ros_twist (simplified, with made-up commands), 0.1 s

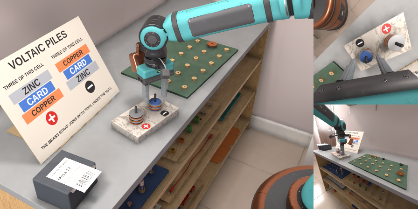R 566 370 74, 0 0 -100, 14 99 0, 58. Camera -182 1039 775, 60 -54 -59, -67 -75 1

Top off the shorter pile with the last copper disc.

twist: {linear: {x: 0.146, y: -0.184, z: 0.073}, angular: {x: 0.00, y: 0.00, z: 0.00}}
gripper: {position: 0.058}
